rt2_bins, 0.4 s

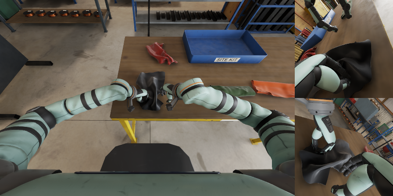R 387 -90 82, 1 2 -100, 91 42 2, 32, tips 13 17 105, 17 61 105, 3 62 105. L 408 25 11, 0 -3 -100, -60 80 -2, 0, tips 12 -37 102, 17 -44 104, 3 -46 103. Base. Head 0 55. Camera 98 0 556, 52 0 -86, 0 -100 0

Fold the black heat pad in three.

0 128 128 128 128 128 128 155 128 128 128 128 128 128 128 128 128 128 131 131 129 128 134 253 128 128 128 128 128 128 128 129 128 128 128 128 128 128
